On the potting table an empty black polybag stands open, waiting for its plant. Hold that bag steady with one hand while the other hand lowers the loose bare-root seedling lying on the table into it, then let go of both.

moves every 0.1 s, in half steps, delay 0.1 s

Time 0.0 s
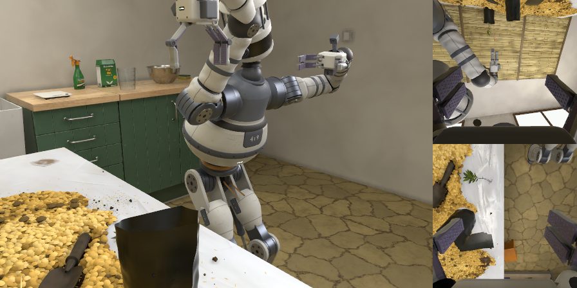C515 R490512465500600500575500567120e517487517 L578519555441507420581506441120e619546661

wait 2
R500502497500506500500
R498508494500512500500
R496512488502520499500
R495518484502530499500
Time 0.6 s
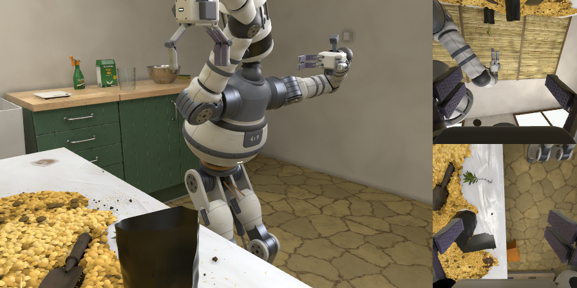C515 R489513464500600500578500562120e518488517 L578519555441507420581506441120e619546661

R494522479503540498500e495504484
R493528478503548498500e495504484
R490532475502556496500e495508478
R488536472503562498500e499512473
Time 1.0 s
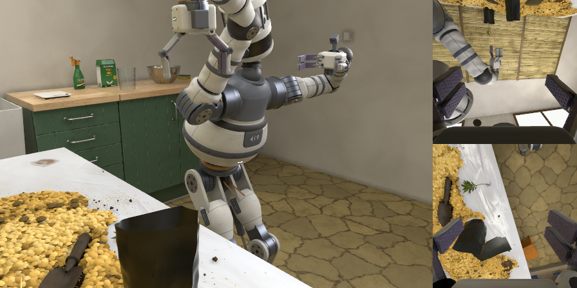C515 R488518460502600502593497537120e517489513 L578519555441507420581506441120e619546661

R486540470503570498500e496514470
R484546467506578498500e495516468
R481552467506586498500e494518464
R478552466506592498500e494520464
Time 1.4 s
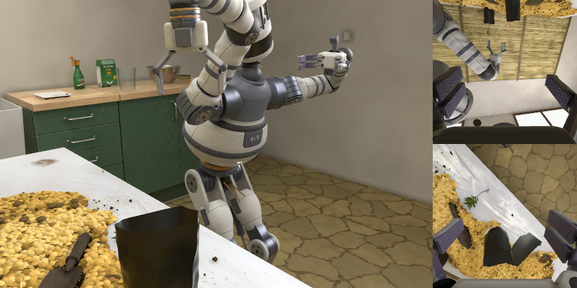C515 R485527454505600504599495486120e516492506 L578520555441507420581506441120e619546661

R475558466506598501500e493522462
R474562467508602501500e492524461
R471562470508606501500e490524462
R466562471507610502500e490526462
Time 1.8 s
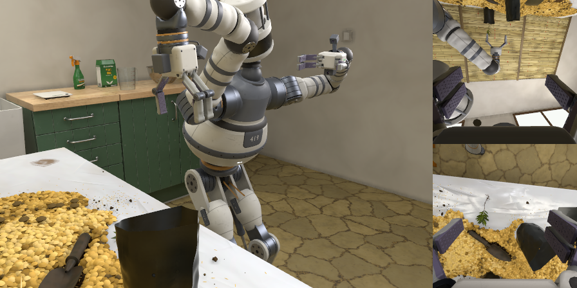C515 R480539447508600505567498426120e514496498 L578519555441507420581506441120e619546661

R463566473508614504500e489530460
R460564475508614504500e487530462
R457566478508616504500e486532463
R455564482508616504500e484532464
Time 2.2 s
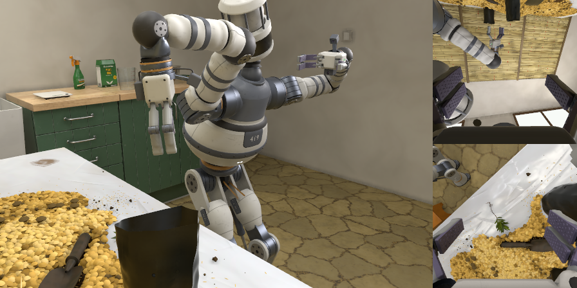C515 R472552442509599504494505400120e512502490 L578519555441507420581506441120e619546661

R454562488509614505500e485534466
R453560489508612507500e485532468
R451558493506610508500e485532471
R451554496505606506500e483532472
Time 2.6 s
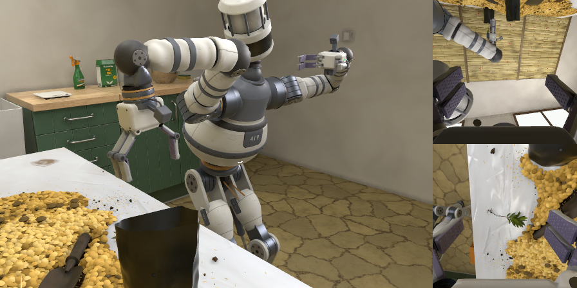C515 R463565439509600504424509435120e508509483 L578519555441507420581506441120e619546661

R450550499503602508500e484532474
R452546500503596508500e485528478
R454542503503590508500
R457538504502582506500
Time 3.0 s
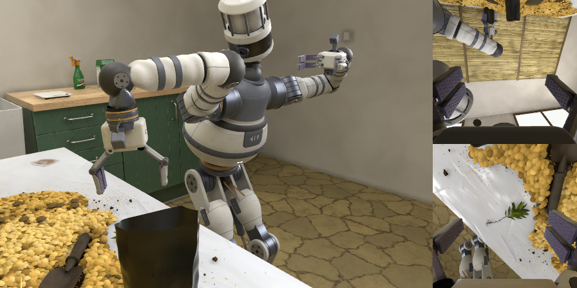C515 R453575439506600502400506500120e505515478 L578519555441507420581506441120e619546661

R460532504501574507500
R464528506501566507500
R468524505499558506500
R472520507499548506500
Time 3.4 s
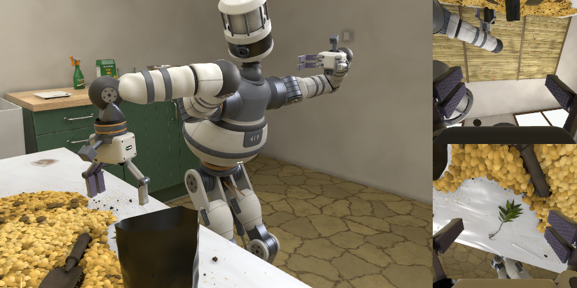C515 R445581440502600501413502549120e502521474 L578519555441507420581506441120e619546661

R477516506500540503500
R482510504500528503500
R488506502500518503500
hold
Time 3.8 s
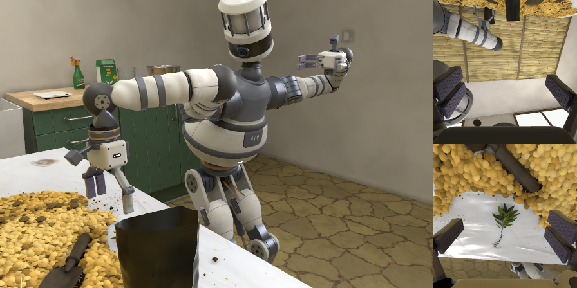C515 R441584441500600500429500570120e500523472 L578519555441507420581506441120e619546661

R500502500500504500500
hold
R500500500500500500500
hold
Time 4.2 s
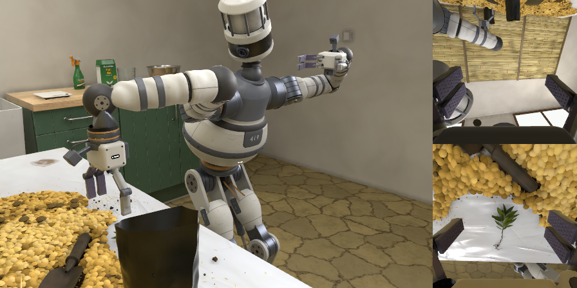C515 R441585441500600500431500572120e500524472 L578519555441507420581506441120e619546661

R500500500500498500460
R501506502500500500460
R501514502500500500460
R501528502
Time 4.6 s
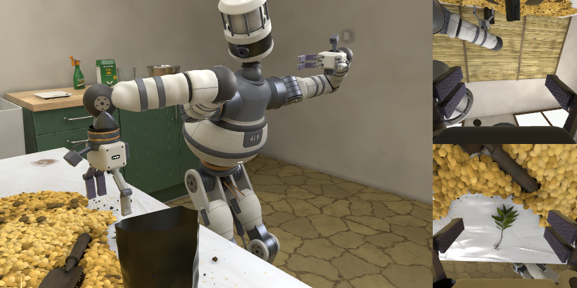C515 R441585441500600500430500572114e500524472 L578519555441507420581506441120e619546661

R500540503500498500460
R500550503500498500483
R500552503
R500546503
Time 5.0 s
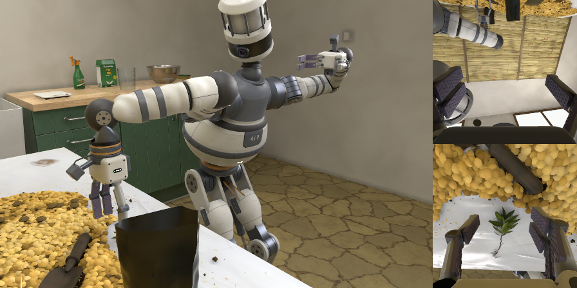C515 R441594441500600500430500571079e500527471 L578519555441507420581506441120e619546661

R501538502
R501528502498498501500
R501520502
R500514500
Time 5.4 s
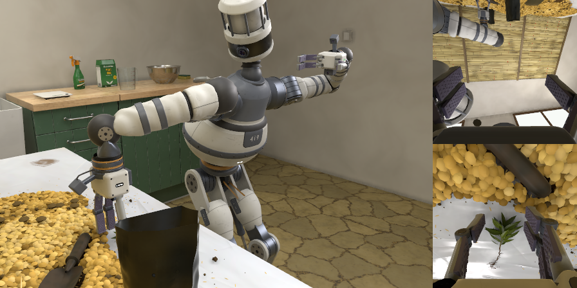C515 R441601442500600500429500570063e500530470 L578519555441507420581506441120e619546661

R500508500
hold
R500500500
hold
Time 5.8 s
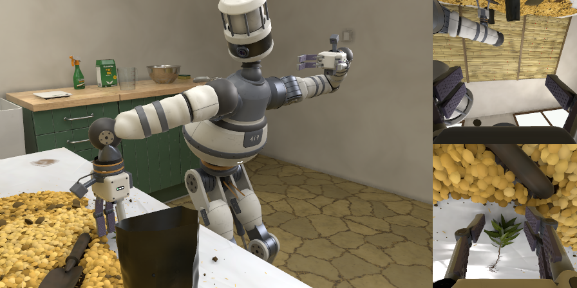C515 R441602442500600500429500570063e501531470 L578519555441507420581506441120e619546661

R500500500500500500475
hold
hold
hold
hold
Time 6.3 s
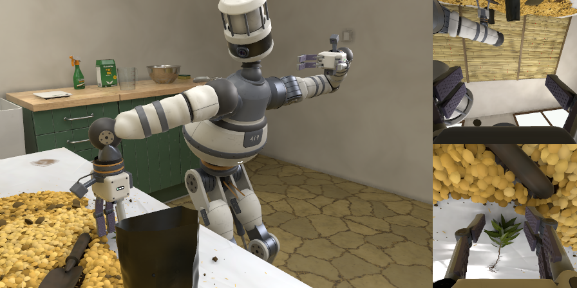C515 R441602442500600500429500570057e501531470 L578519555441507420581506441120e619546661

hold
hold
hold
hold
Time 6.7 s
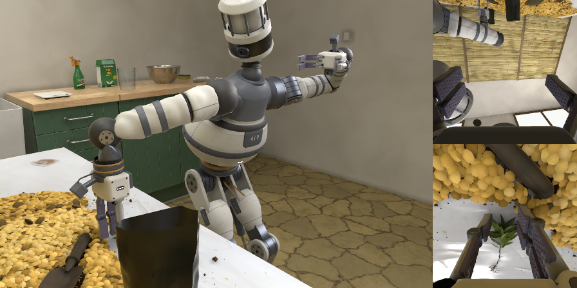C515 R441602442500600499429500570039e501531470 L578519555441507420581506441120e619546661

hold
hold
hold
R500496500
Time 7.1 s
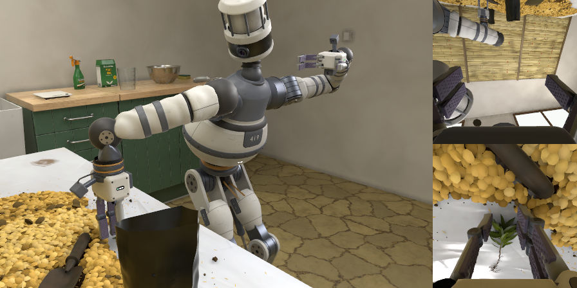C515 R441602442500600500429500570039e501531470 L578519555441507420581506441120e619546661

R500490500
R500478500
R500466500
R500458500
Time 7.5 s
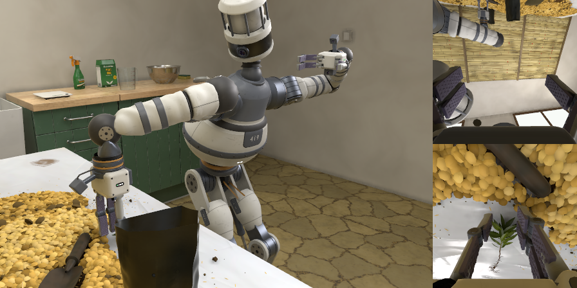C515 R441599442499600499429500570039e501529471 L578519555441507420581506441120e619546661

R500456500
R499462498e500490503
R500474500
R500486500
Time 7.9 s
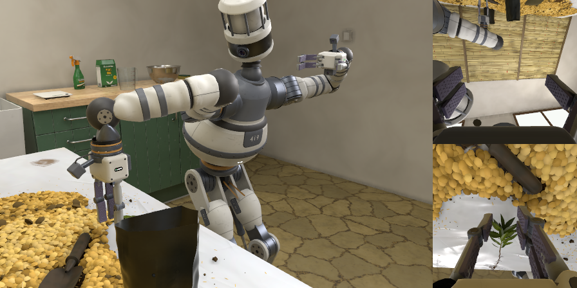C515 R441591442499600499429500570039e501526472 L578519555441507420581506441120e619546661

R500494500
hold
hold
R506496501499498498500 L499500496498502497500
R512492503496492498500 L498502488497506492460
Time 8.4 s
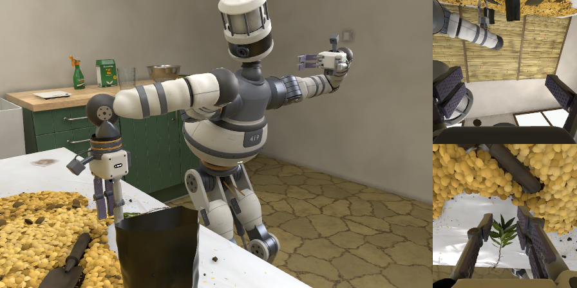C515 R441590442500600500429500570039e501525472 L578519555441507420581506441120e619546661

R527484504490484497500 L497504477494510487460
R536478507485478497500 L495506468491514482460
R546472510482472496500 L495508461489516476500
R550468511481468495500 L495510455486518473500
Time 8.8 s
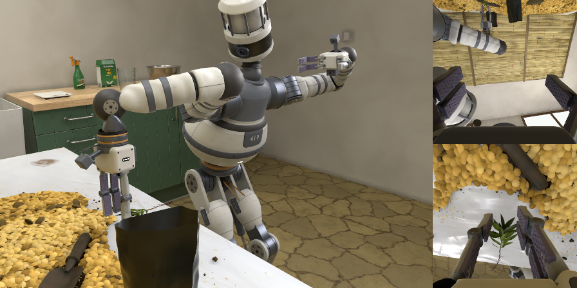C515 R445587442502600493423506563039e505521475 L577520551436509423577497436120e623543656

R553466512481466495500 L494510454485520471460
R554466511479466493500e533462538 L494510454485520471460
R554466511478466495500 L494510454485520471460
R554466511481468495500 L494510454485520471500
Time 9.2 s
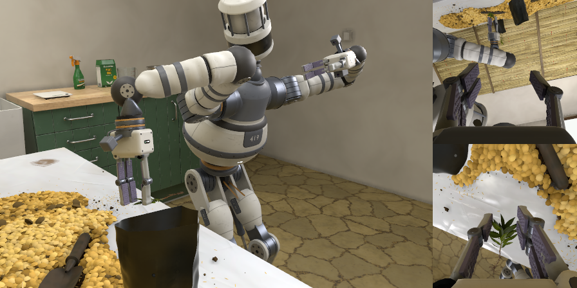C515 R456580445508597479411516542039e513512483 L576522542428515432564476427079e630537643

R554464511481466495500 L491508453485520468500
R554466511479466493500 L494510454485520468500
R555468508479466493500 L492510455484520470500
R554470503479466493500e515476534 L492510455485518471500
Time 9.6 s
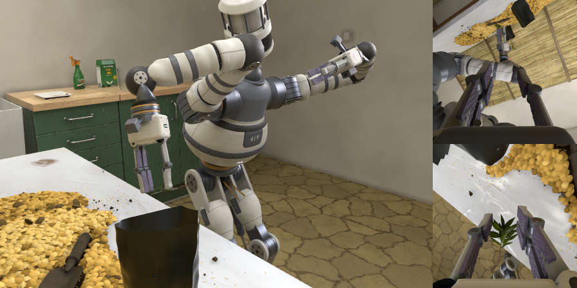C515 R467573447517593467404523517039e518505491 L574524532423525442545456422040e634532628

R556472496481466495500 L491510453485518471500
R557476488478466495500 L491512453486520470500
R559478484478466495500 L491512453486520470500
R558480480479466493500 L491512453486520470500
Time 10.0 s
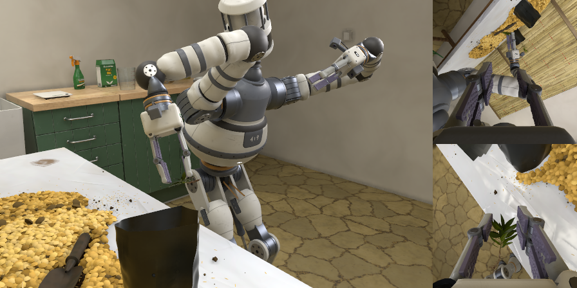C515 R478568446529587459404527490039e520501498 L573526523421535450523441423040e635528614

R558480480479466493500e507498509 L490512455485520471500
R558482482479468493500e517514499 L490512455485520471500
R557482485478468495500e517514499 L490514455485518471500e483488437
R558482487478466495500e508502504 L490514455484520470500e480488437
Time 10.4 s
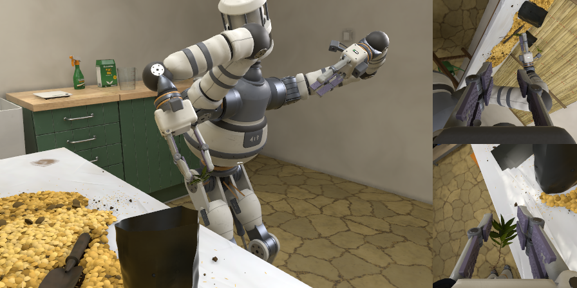C515 R490564443542579455410527465039e522500501 L571529514422547458498431427040e632524599

R557484491478466495500e501496507 L488516456485520471500
R556484494478466495500e499494508 L488514456485520471500
R556484496478466495500e499496506 L488514456485520471500
R556484499479466493500e499496506 L488512456484520470500
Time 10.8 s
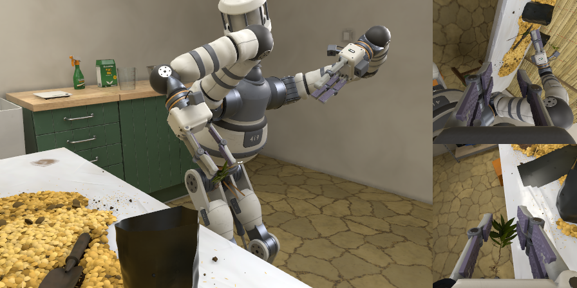C515 R502560441555571455422522441039e524500502 L569532504427558464473427437040e628522586

R555486505479466493500e501496504 L485514456485520468500
R553488509478466495500e502498506 L485516456485520468500
R553488512478466495500e502496506 L486514457485518471500
R552492517479466493500e496492508 L486518457485518471500
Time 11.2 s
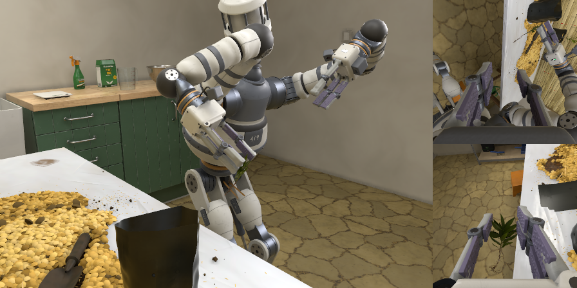C515 R513557441567562459440514421039e525499504 L566534495436569468449430451040e620518575

R553488522479466493500e496488511 L485514456485520471500
R551490526479468493500 L486516457485520471500
R552490527478466495500 L486514457484520470500
R553494532478466495500 L486516457484520470500
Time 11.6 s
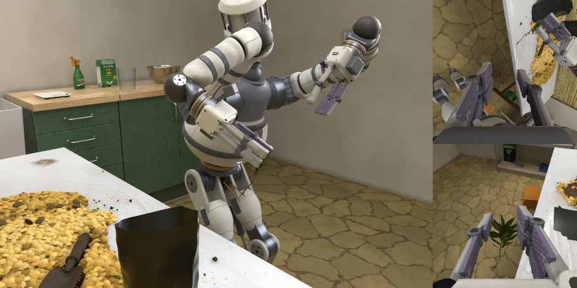C515 R524555445578553468460503408039e525498506 L563538487446578469430438466040e611516566

R550494534478466495500 L484516457484520470500
R548494538478466495500 L484516457485520471500
R549496543479466496500e500492516 L486514460486518473500
R549496545481466495500e491482517 L490512465487516477500
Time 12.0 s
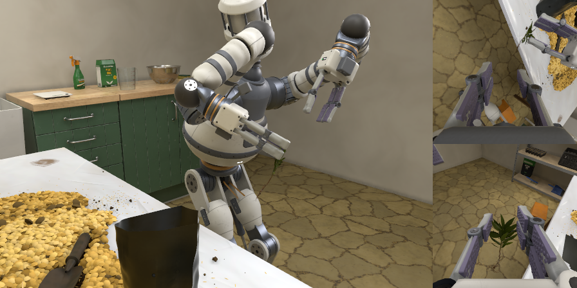C515 R534554452586546479482489402039e526498509 L560541478458585468414451484040e601514559

R549496545479466493500e494484518 L492508473489510483500
R547496547478466495500e494486518 L494504482491506489500
R543498545481468495500e492486516
R537496540485472497500e494488515 L500500497499500498500
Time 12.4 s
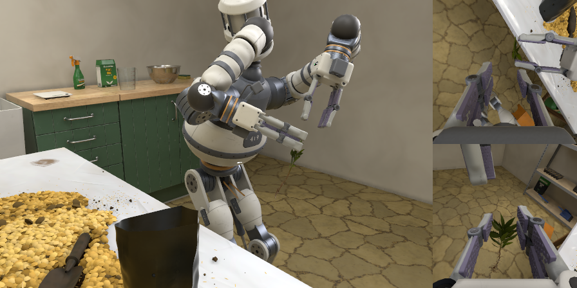C515 R544554461591541493505474404039e525495513 L558543472466587465408462495040e594514555

R528498529488480497500e496490511 L500500500
R518500519492488499500e495492507
R507500509497494500500e494494502
hold
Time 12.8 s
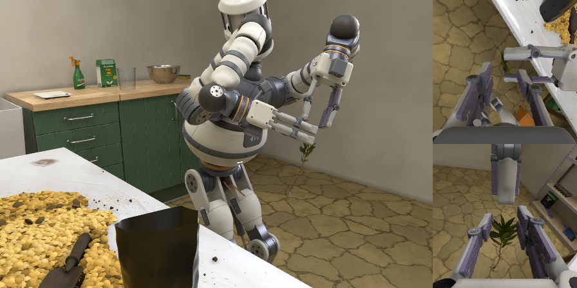C515 R550553468592539503518465408039e524493515 L558543472467588465407463495040e594514555

R500500500
hold
hold
L499504498
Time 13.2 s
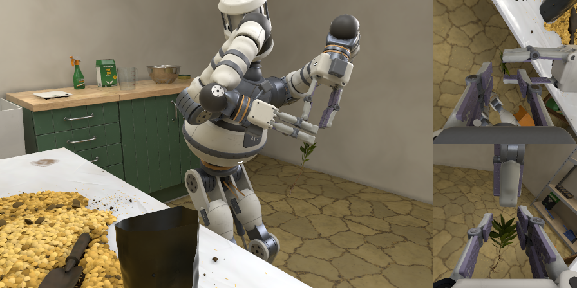C515 R550553468592539504519465408039e524492515 L558543472467587465407463495040e594514555

L496512495
L491522492
L487530487
L485538484
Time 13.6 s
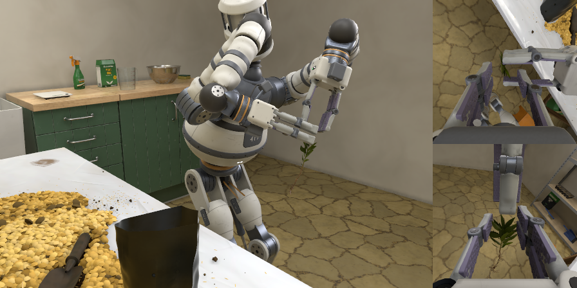C515 R550553468592539504519465408039e524492515 L557546471467588465407463495040e594515554

L484542482
L485540484
L489536486
L491528489
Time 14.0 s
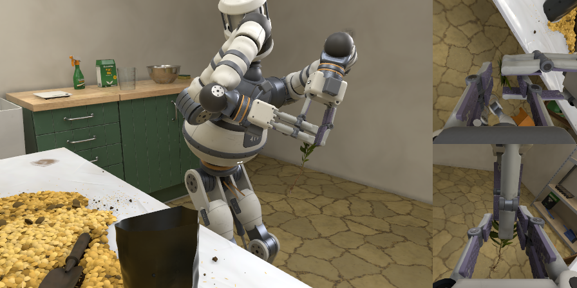C515 R550553468592539504519465408039e524492515 L554555468467588465407463495040e592518551

L491520492
L493514495
L498508497
Le502508496
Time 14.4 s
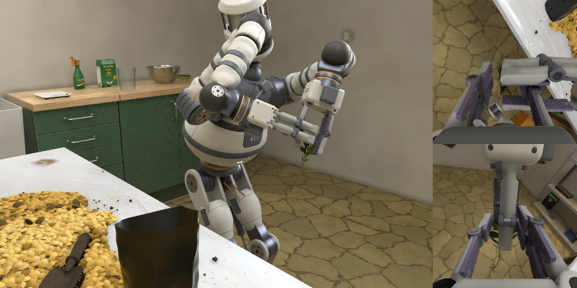C515 R550553468592539504519465408039e524492515 L552559466467588465407463495040e591520550

hold
hold
L499500498500500500472
hold
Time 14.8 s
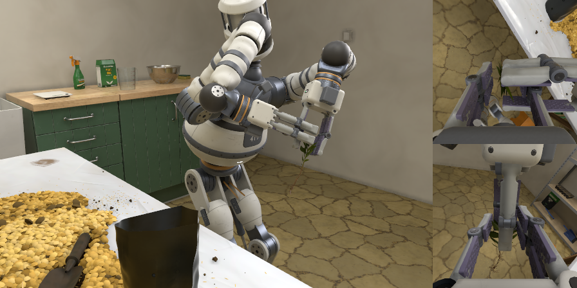C515 R550553468592539504519465408039e524492515 L552559466467588465407463495040e591521550

L500500500
hold
hold
hold
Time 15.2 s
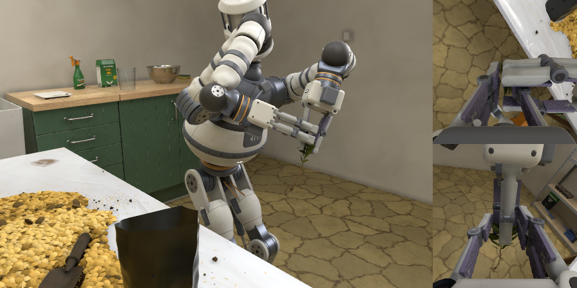C515 R550553468592539504519465408039e524492515 L552559466467588465407463495015e591521550

hold
hold
hold
hold
R500500500499500498518
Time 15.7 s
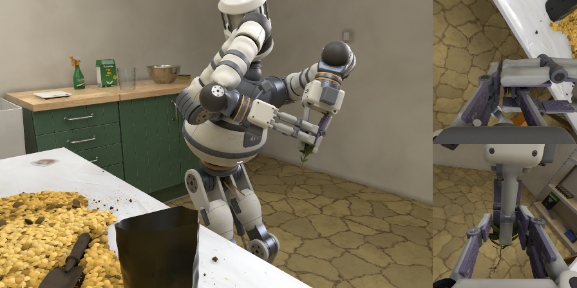C515 R550553468592539504519465408040e524492515 L552559466467588465407463495014e591521550

hold
hold
hold
hold
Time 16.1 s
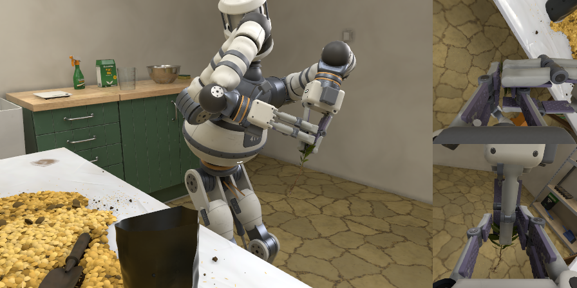C515 R550553468592539504519464408040e524492515 L552559466467588465407463494014e591521550

hold
hold
hold
R497498500
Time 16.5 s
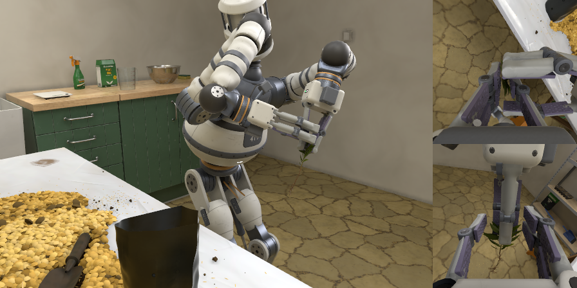C515 R550553468592539504519464408058e524492515 L552559466467588465407463495013e591521550

R489496499
R476490499
R463484499
R451480493501504502474
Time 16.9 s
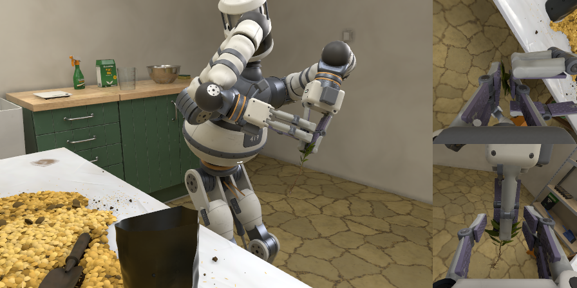C515 R547552468592539504519464408058e522492515 L552559466467588465407463495013e591521550

R442478485503508500500e473488488
R442478472506514501500e475494484 L500498500499502498500
R445482459508522501500e479496483 L503494500496502498500
R446484448510530500500e480496485 L507488502492504496500
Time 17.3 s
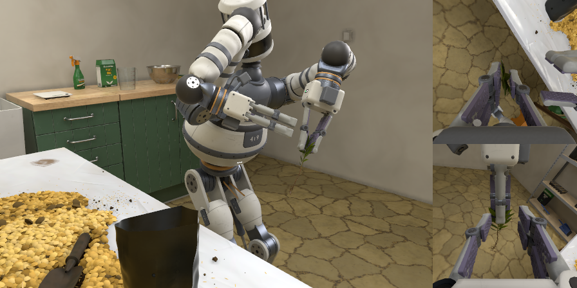C515 R536547464592539498512467406033e517489512 L552559466467588465407463496013e591521550

R448488444510536500500e484496487 L512480503489508496500
R448490441511538501500e487498490 L517474505485512494500
R449488439511540501500e494500492 L521466504481512492500
R448490441511540501500e509512485 L522466505480514491500
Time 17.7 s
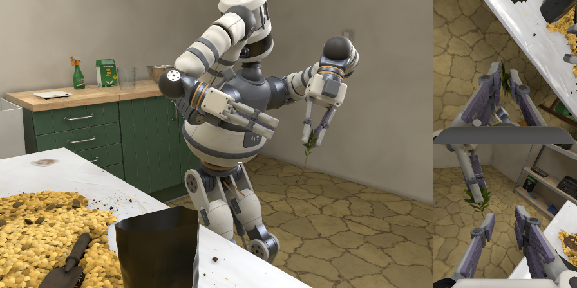C515 R525545453589540479489474404032e513488509 L555554467468585459406466504013e595519552

R448490444511540501500e513514487 L521464504480514491500
R451492447511540501500e508510491 L521466504481514492500
R449494449511540501500e514516489 L521466504480514491500
R449492451510540500500e518518488 L522462505480514491500
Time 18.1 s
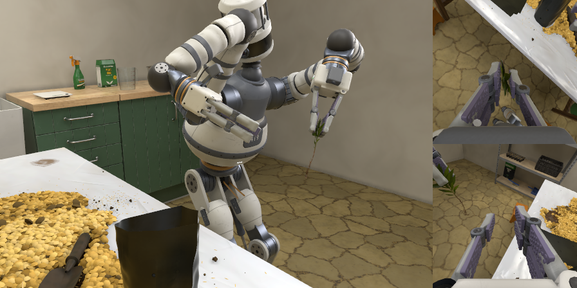C515 R515543442581544460464482408032e514490507 L559547468469581450405474518013e601517557

R450494453510540500500e520520487 L522464505480514491500
R450494456510540500500e523524484 L521464504478514492500
R448494457511540501500e522524485 L521464504478514492500
R449496459511540501500e515518490 L521466504481514492500
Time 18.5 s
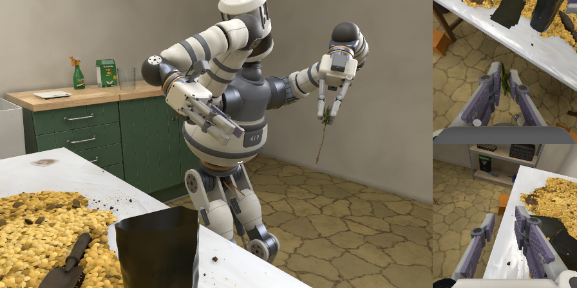C515 R504541433568548444441489420032e517494504 L564539468469574441406484530013e606515562

R449496459511540501500e517524486 L522464505480514491500
R448500460511540501500e521530481 L519466505481512492500
R448504457511540501500e515528480 L518472504482512494500
R448508454510540500500e508520484 L514476502485510494500
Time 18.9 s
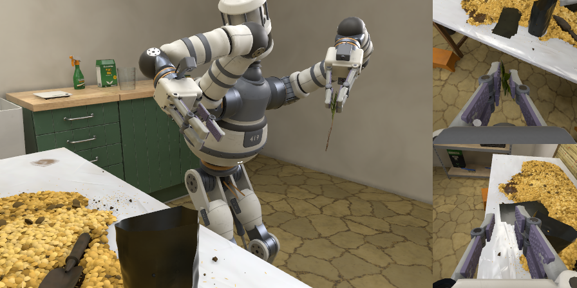C515 R494541425550553432422494438032e521499500 L568532469467568434408495540013e611515566

R447510453510540500500e504520482 L510484503491506495500
R447512453511540501500e504522479 L506490501495502497500
R449514451511540501500e503524478
R449514451510538503500e501526476 L500500500
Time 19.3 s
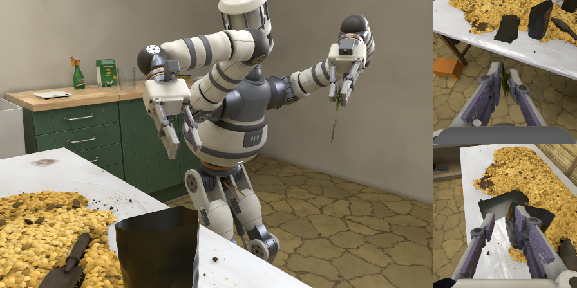C515 R483543415531560426408499460032e521503496 L570529470467564431410500544013e613515568

R449516451510538503500e497528474
R447514453510540500500e491520476
R447514453510540500500e489518476
R451512455508538501500
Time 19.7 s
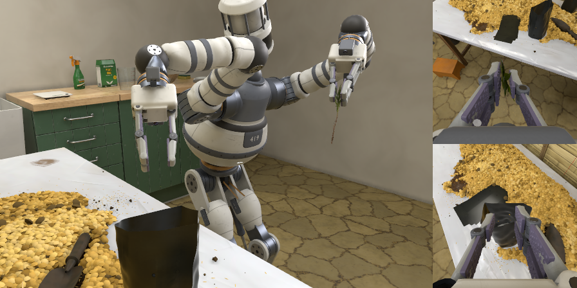C515 R473546406511566425401501485032e520507491 L570530470467564431410500544013e613515569

R456512458510534503500
R465510466507528502500
R475506479504518502500
R486504488501510502500
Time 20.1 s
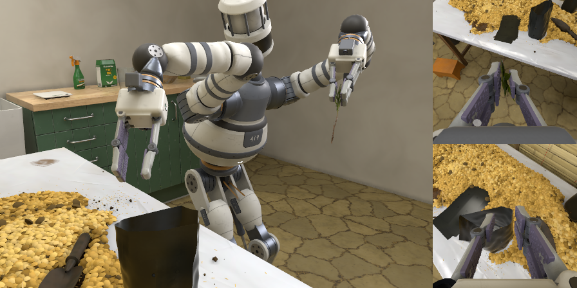C515 R464548398495570429400500506032e516511486 L570530470467564431410500544013e613515569

R495502494500506500500
hold
hold
hold
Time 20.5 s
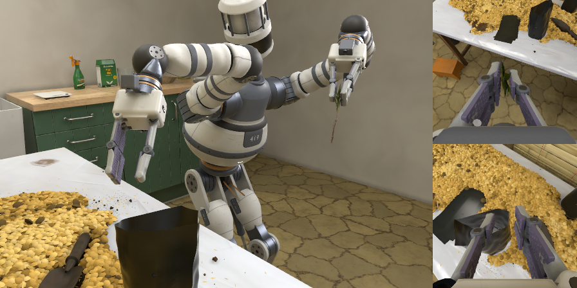C515 R463549397493571430401500510032e516512484 L570530470467565431410500544013e613515569

R499506498
R498514497
R497526492
R494536489e500522487
R494546487500502500500
